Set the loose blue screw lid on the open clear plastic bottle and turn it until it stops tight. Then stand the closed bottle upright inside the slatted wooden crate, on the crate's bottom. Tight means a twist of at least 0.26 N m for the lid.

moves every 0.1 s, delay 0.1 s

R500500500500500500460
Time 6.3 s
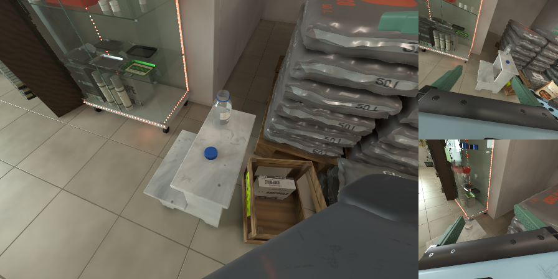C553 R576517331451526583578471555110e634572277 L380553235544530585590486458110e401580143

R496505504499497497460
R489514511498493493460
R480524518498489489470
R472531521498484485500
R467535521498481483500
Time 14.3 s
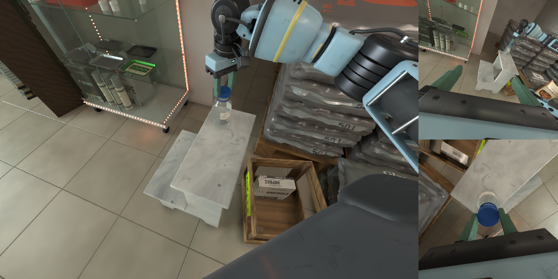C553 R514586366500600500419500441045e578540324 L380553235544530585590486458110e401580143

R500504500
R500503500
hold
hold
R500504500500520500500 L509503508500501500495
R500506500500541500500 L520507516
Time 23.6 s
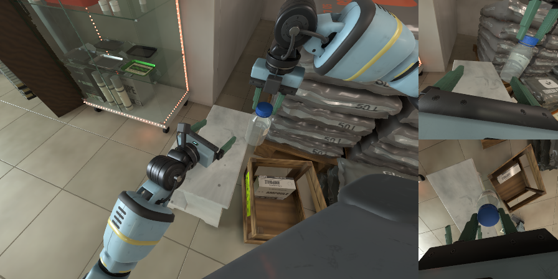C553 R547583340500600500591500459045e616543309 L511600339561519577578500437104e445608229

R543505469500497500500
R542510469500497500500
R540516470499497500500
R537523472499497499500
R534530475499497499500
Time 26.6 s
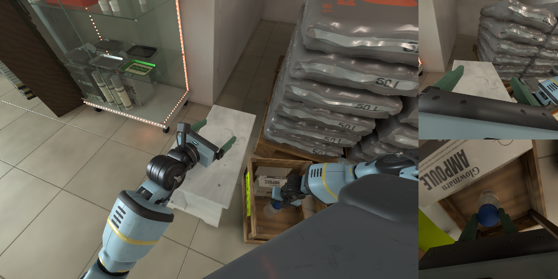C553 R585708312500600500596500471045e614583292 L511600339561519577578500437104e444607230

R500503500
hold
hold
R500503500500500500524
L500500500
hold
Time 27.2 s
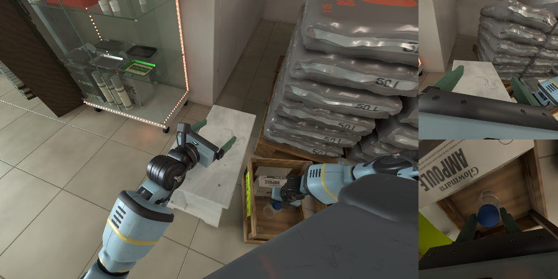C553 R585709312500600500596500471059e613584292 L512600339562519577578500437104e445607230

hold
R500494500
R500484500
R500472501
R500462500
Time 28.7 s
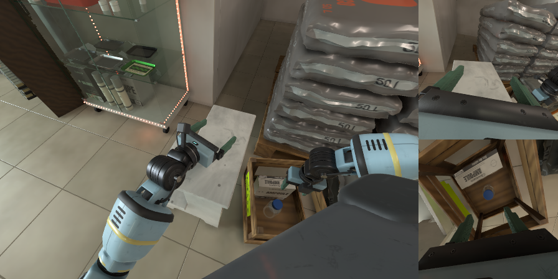C553 R585659312500600500596500471069e636552288 L511600339562519577578500437104e444607230

hold
hold
hold
hold
hold
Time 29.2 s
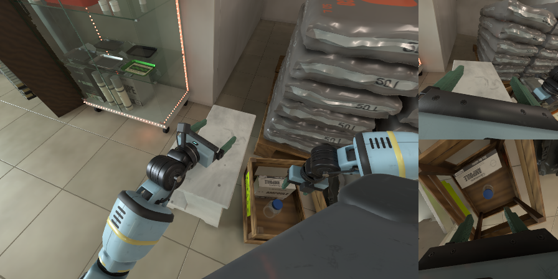C553 R585658312500600500596500471069e637551287 L511600339561519577578500437104e444607229

hold
hold
hold
hold
hold
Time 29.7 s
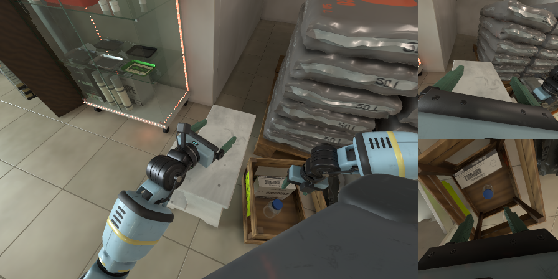C553 R585658312500600500596500471069e637551287 L511600339562519577578500437104e444607229

hold
hold
hold
hold
hold
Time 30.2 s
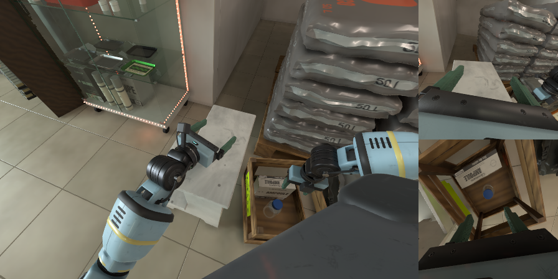C553 R585658312500600500596500471069e637551287 L511600339562519577578500437104e444607230

done
